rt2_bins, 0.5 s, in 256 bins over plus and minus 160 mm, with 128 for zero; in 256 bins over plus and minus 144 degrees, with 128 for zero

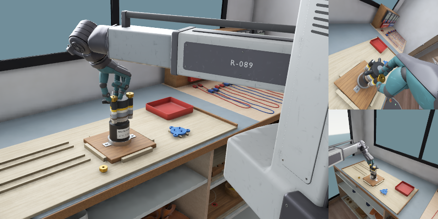R 596 348 200, 1 1 -100, 53 -85 0, 24, tips 14 28 121, 24 66 123, 7 68 123, -8 29 68, -17 31 59. Base. Camera -399 533 572, 87 -31 -38, -32 -95 3

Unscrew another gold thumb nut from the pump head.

0 128 128 128 128 128 106 183 129 127 128 128 130 127 128 128 128 127 129 133 128 128 133 128 128 128
